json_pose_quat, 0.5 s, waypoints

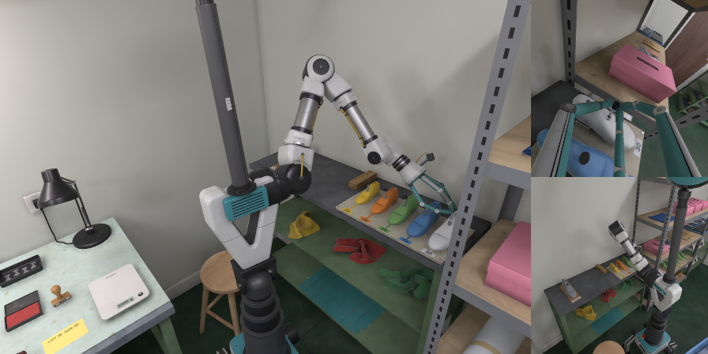R -242 -634 118, -81 -23 -55, -24 97 -5, 7, tips 0 -19 200, 5 3 199, -5 3 198. Base. Camera -764 304 813, 78 -39 -49, -49 -87 -9
{"arm": {"position": [-0.242, -0.634, 0.118], "rotation": [0.469, 0.095, -0.874, 0.080], "gripper": 0.007, "thumb": [0.000, -0.019, 0.200], "index": [0.005, 0.003, 0.199], "middle": [-0.005, 0.003, 0.198]}, "base": [0.000, 0.000, 0.000]}

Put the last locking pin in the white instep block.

{"arm": {"position": [-0.242, -0.633, 0.106], "gripper": 0.000, "thumb": [0.000, -0.006, 0.197], "index": [-0.002, -0.007, 0.195], "middle": [0.003, -0.007, 0.194]}}
